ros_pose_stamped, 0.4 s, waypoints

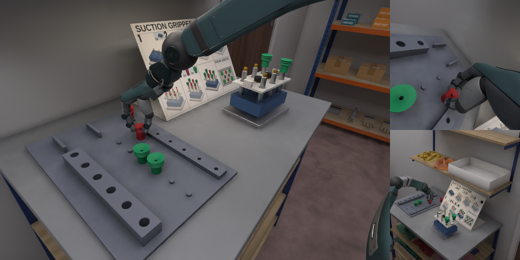R 673 242 46, 0 0 -100, 94 35 0, 18, tips 16 28 124, 24 59 125, 6 62 125. Base. Camera 224 507 365, 57 -62 -54, -71 -70 5
pose: {position: {x: 0.6733, y: 0.2421, z: 0.0455}, orientation: {x: -0.572, y: -0.821, z: 0.001, w: 0.000}}
gripper: {position: 0.0181}
thumb: {thumb_x: 0.0157, thumb_y: 0.0277, thumb_z: 0.1241}
index: {index_x: 0.0241, index_y: 0.0593, index_z: 0.1254}
middle: {middle_x: 0.0060, middle_y: 0.0623, middle_z: 0.1252}
base: {forward: 0.0000, left: 0.0000, turn_left: 0.000}

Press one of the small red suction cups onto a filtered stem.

pose: {position: {x: 0.6738, y: 0.2414, z: 0.0544}, orientation: {x: -0.575, y: -0.818, z: 0.000, w: -0.001}}
gripper: {position: 0.0031}
thumb: {thumb_x: 0.0167, thumb_y: 0.0448, thumb_z: 0.1189}
index: {index_x: 0.0219, index_y: 0.0512, index_z: 0.1220}
middle: {middle_x: 0.0057, middle_y: 0.0540, middle_z: 0.1212}
